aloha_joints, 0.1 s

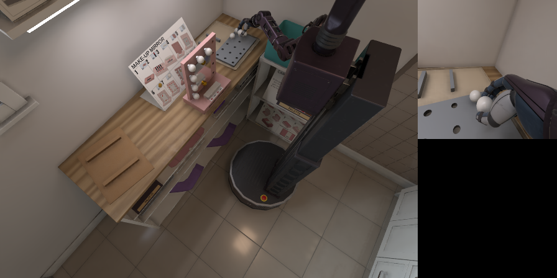R joints 20 28 32 65 27 -53 15, 518 -509 895, 35 27 -90, 65 -76 3, 27, tips 12 19 104, 21 57 105, 5 59 105, -8 35 47, -18 35 43. Torso joints 779. Base. Camera 74 592 1817, 24 -36 -90, -87 -50 -4
[0.347, 0.483, 0.558, 1.127, 0.478, -0.933, 0.258, 0.33, 0.012, 0.019, 0.104, 0.021, 0.057, 0.105, 0.005, 0.059, 0.105, -0.008, 0.035, 0.047, -0.018, 0.035, 0.043, 0.779, 0.000, 0.000, 0.000]

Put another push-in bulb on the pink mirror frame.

[0.201, 0.382, 0.612, 1.429, 0.515, -0.925, 0.290, 0.15, 0.014, 0.039, 0.098, 0.019, 0.047, 0.102, 0.005, 0.049, 0.102, -0.009, 0.035, 0.047, -0.018, 0.035, 0.043, 0.779, 0.000, 0.000, 0.000]
